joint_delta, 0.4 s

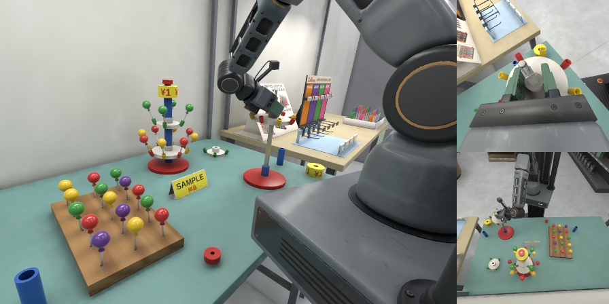R joints -7 38 101 -63 75 -41, 512 -109 251, -7 -88 -48, -100 8 -1, 31. Torso joints 536. Base. Camera -72 400 365, 81 -49 -34, -49 -87 7

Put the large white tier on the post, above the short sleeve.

R501623472474456589469 B500500500
